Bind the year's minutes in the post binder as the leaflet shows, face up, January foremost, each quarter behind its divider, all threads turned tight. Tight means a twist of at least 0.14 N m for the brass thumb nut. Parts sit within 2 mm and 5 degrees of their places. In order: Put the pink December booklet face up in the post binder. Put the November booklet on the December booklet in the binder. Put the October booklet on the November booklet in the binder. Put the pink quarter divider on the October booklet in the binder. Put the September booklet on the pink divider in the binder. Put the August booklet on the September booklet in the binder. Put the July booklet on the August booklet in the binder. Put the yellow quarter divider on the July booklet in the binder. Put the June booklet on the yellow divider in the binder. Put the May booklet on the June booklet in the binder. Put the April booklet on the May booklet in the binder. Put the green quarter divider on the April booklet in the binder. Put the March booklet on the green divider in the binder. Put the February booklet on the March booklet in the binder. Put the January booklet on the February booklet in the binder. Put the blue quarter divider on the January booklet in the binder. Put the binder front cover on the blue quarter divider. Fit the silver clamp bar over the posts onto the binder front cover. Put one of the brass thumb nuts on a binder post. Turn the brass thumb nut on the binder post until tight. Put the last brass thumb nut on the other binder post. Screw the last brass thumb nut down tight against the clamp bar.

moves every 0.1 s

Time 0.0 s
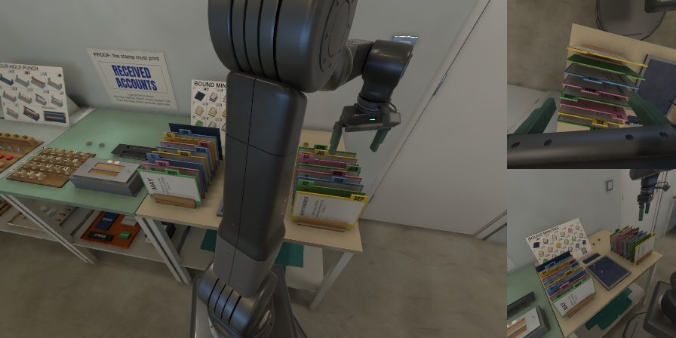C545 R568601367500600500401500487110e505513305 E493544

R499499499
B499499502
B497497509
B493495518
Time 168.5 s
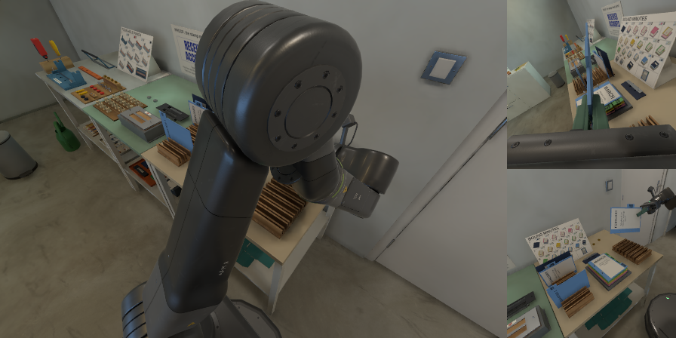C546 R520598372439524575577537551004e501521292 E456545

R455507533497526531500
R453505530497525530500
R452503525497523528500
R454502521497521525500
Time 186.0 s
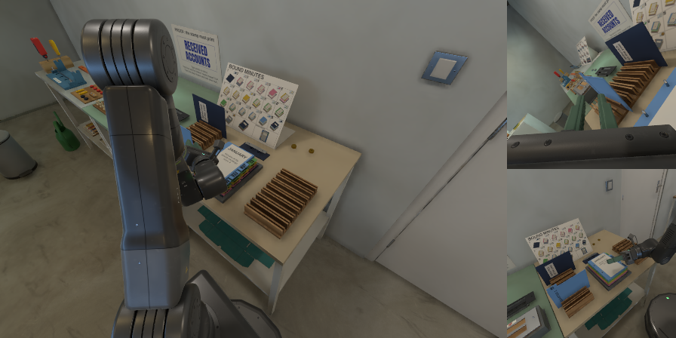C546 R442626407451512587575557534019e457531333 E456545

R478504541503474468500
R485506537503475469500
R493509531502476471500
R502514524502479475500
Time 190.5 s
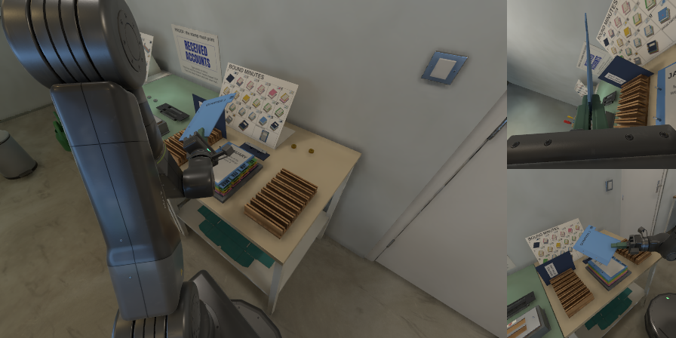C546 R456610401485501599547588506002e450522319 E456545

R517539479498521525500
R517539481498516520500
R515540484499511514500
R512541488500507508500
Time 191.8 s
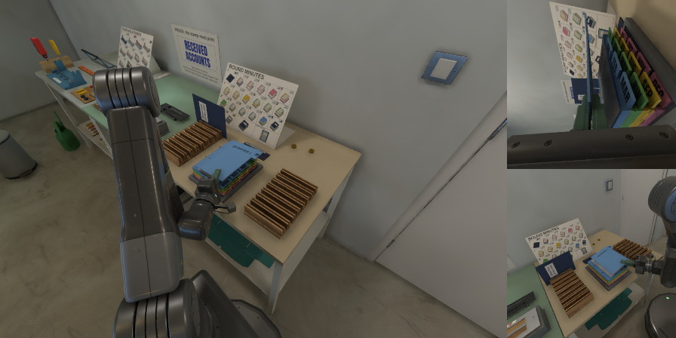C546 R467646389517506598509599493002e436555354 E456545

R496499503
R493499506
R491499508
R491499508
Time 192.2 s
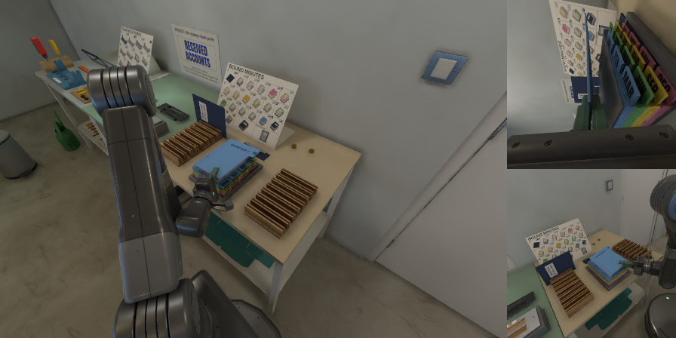C546 R465646392517506598509599493002e434554353 E456545

R492500507
R495501505
R498503502
R500504499
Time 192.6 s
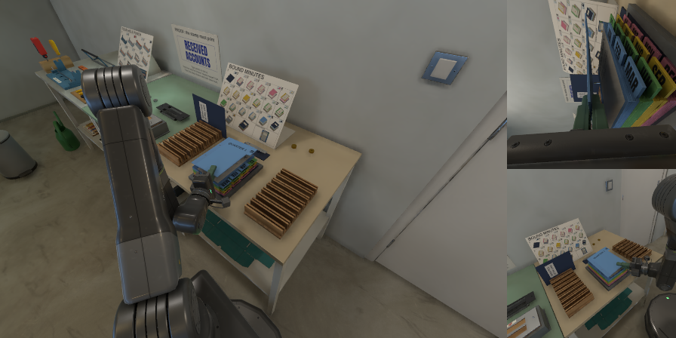C546 R463647395517506598509599493002e433554352 E456545

R500504499
R500504499
R500504499
R500503499
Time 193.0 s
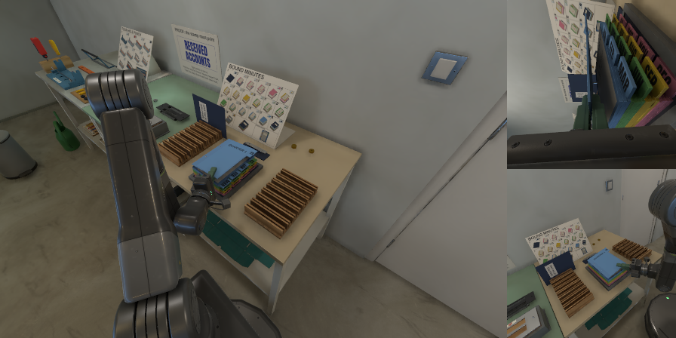C546 R463649395517506598509599493002e432557354 E456545

hold
R500500498
hold
R500499499500500499500
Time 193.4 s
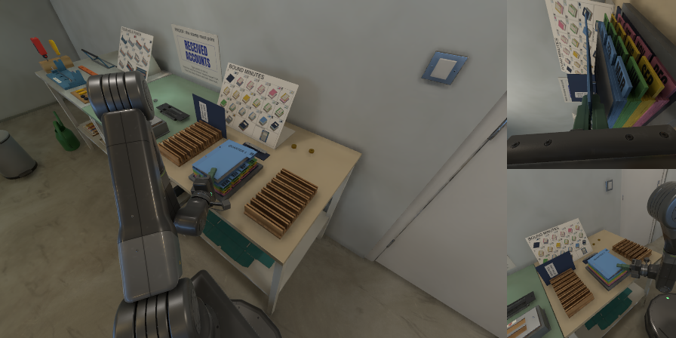C546 R462650394516506598509599493002e432558354 E456545

hold
R500499499
R500499499500500500510
hold
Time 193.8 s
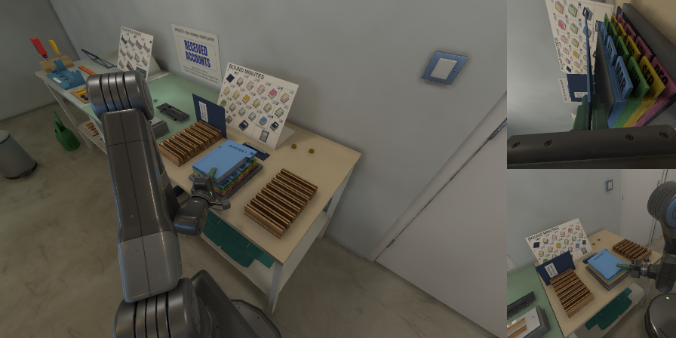C546 R462650395517506598510599492002e432557354 E456545

hold
R500500498
hold
hold
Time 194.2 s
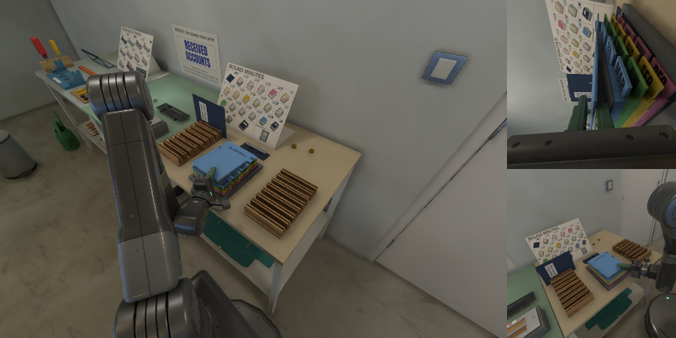C546 R462650394517506598510599492012e432557354 E456545

hold
R501499495
R503498489
R505498479
R506498470
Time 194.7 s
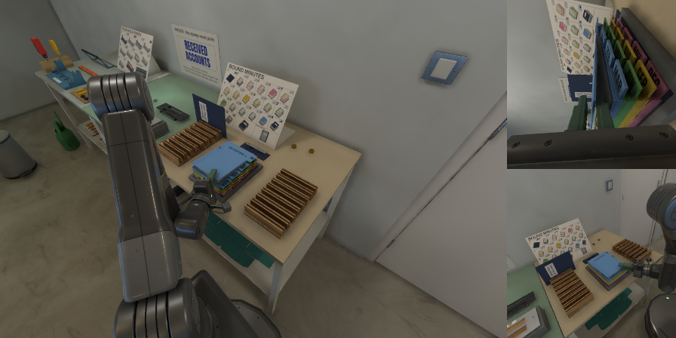C546 R464650390517506598510599492013e431559355 E456545

R507497466
R507495468
R505486476501499500500
R503475485501499499506
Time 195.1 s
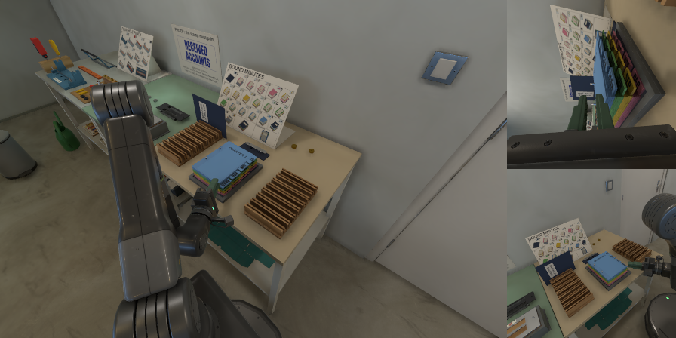C546 R466649378516506598510599492012e429563357 E456545

R499462494501497496500
R493454502501493492500
R487450512502488487500
R482451522502484481500
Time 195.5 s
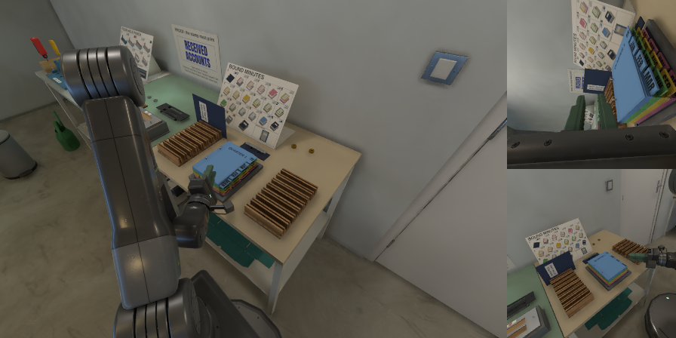C546 R464630379507503600521598496018e438539340 E456545

R480458535503480475500
R481467547503476471500
R486481560503474469500
R492493567503474469500
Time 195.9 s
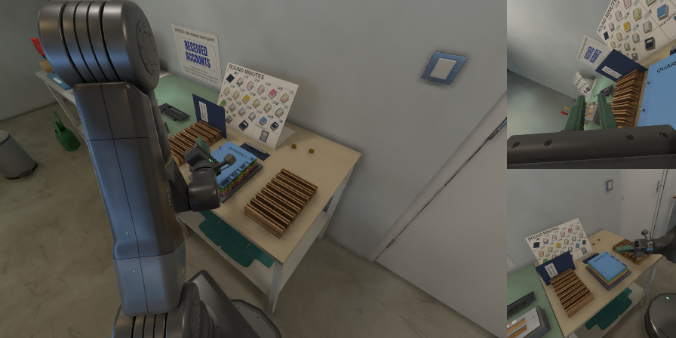C546 R456615399475502597557581513018e455525325 E456545

R497501571503474468500
R499503572503473468500
R501504571503473468500
R504505569503474468500
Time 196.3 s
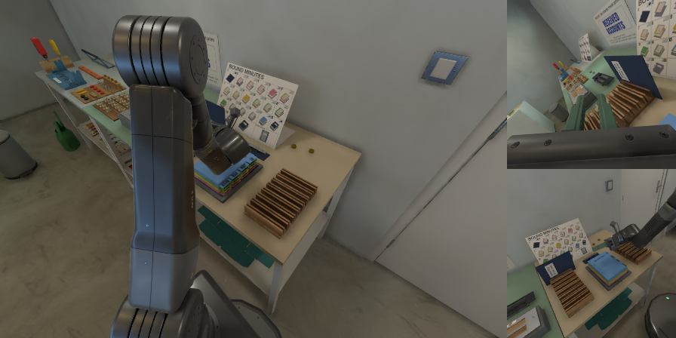C546 R454616429444517581577548543018e469531333 E456545

R510508565503475469500
R518514559503476471500
R526523551502480475500
R529530543502484480500
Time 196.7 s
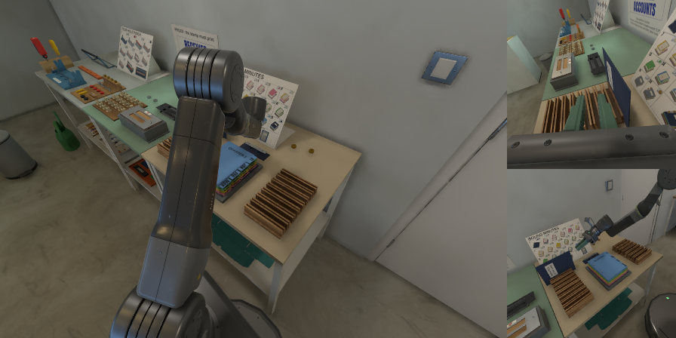C546 R461621454432540561570514570018e481546346 E456545

R526532532501489486500
R520531522500493492500
R512522512
R505514506501499499500
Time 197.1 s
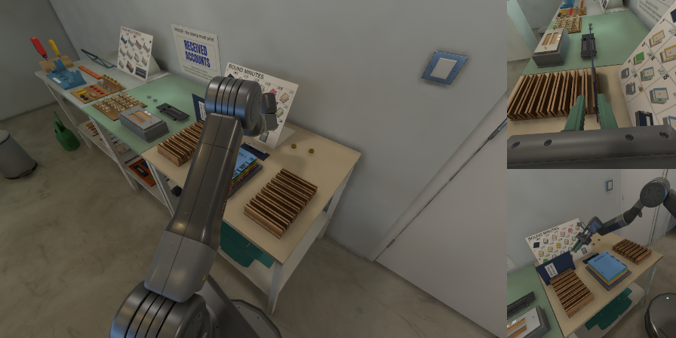C546 R470634464431550553563504578018e489562356 E456545

hold
R500502500
hold
hold
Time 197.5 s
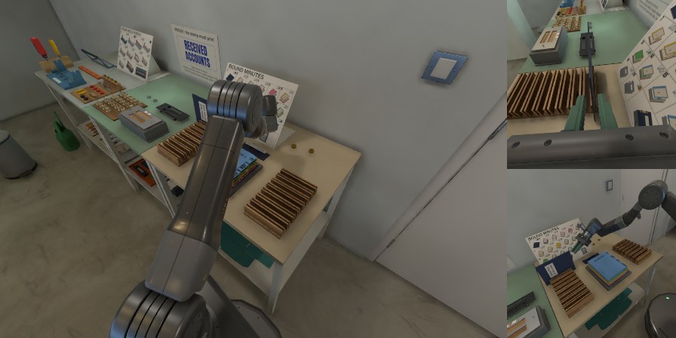C546 R470635465431549553563503578018e489563357 E456545

R494502503
R488507508
R481513513
R479515515
